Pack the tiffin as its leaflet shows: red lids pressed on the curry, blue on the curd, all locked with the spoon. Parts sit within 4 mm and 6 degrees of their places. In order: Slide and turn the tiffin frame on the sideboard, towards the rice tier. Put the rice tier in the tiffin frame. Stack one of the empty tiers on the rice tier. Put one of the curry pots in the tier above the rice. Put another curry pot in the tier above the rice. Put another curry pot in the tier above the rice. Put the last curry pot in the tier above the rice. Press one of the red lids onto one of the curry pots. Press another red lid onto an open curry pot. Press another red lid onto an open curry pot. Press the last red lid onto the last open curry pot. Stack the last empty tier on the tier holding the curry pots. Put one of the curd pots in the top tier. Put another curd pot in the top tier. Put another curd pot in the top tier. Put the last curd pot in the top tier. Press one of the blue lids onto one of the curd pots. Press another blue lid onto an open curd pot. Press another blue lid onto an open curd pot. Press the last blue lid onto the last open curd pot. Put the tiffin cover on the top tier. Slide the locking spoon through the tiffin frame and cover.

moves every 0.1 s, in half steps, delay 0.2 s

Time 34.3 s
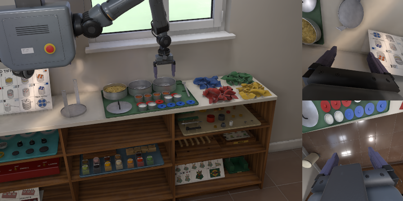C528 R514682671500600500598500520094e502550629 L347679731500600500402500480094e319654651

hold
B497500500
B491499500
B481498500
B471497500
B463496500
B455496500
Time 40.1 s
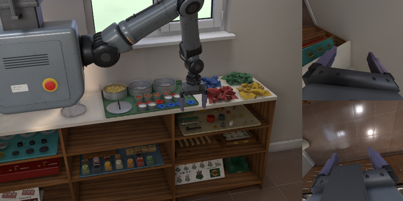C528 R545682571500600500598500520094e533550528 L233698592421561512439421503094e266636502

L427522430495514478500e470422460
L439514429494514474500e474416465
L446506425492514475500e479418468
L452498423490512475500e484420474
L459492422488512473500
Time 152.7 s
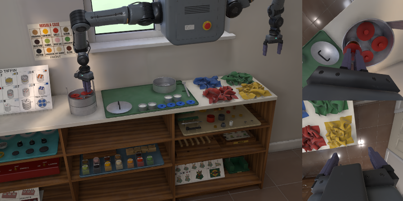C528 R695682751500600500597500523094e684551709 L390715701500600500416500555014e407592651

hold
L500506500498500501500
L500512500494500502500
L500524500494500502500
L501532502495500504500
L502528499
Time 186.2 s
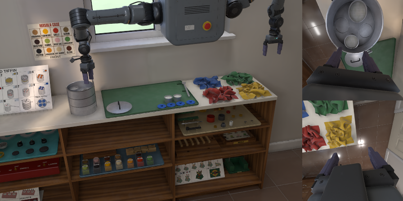C528 R694682751500600500597500523094e684551709 L397698702500600500522500597063e409588642

L599522517500484500500
L598528518500486500500
L598530518499486498500
L595530518500484497500
L595530518502484499500
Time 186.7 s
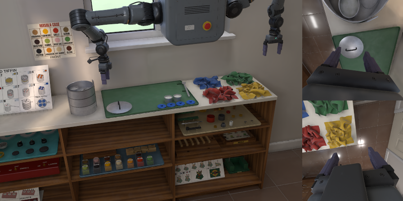C528 R695682751500600500597500523094e684551709 L423702706499600500508500600070e407591648

L598530515500486500500
L598530518500486500500e496544583
L598530518500484500500e502546594
L595530518500484500500
L596532517500486500500
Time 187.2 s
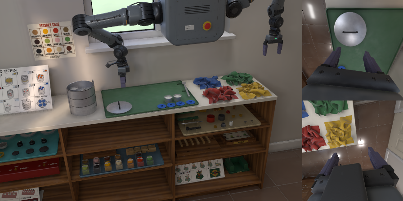C528 R695682751500600500597500523094e684551709 L450711711500600500494500600070e405602667

L596530517500486500500
L595530518500484500500
L595530518500484500500
L596530517500486500500e562562591
L596530517500486500500e571558587
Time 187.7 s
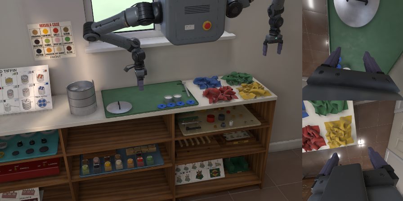C528 R695682751500600500597500523094e684551709 L477720715500600500479500598070e413619694

L596530517500484500500e578558576
L596530517500484500500e583556564
L595530518500486500500e586552554
L584532517500486500500e577544540
L569532511500488500500
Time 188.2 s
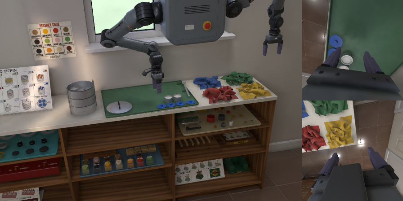C528 R695682751500600500597500523094e684551709 L504728720500600500465500594070e434635716

L542528507500492500500
L521522503
L504512502502498499500
hold
hold
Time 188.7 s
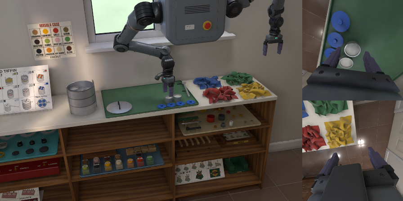C528 R695682751500600500597500523094e684551709 L520736723500600500456500590070e449644722

hold
L500506500
L500514500
L502526499
L501534502
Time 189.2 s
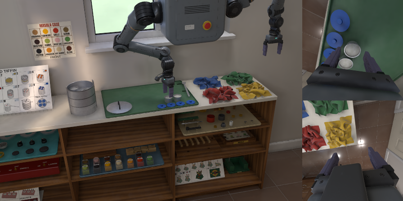C528 R695682751500600500597500523094e684551709 L520738723500600500456500590070e449645721

L501530502
L500520500500500500475
L500510500
L500504500
L500502500
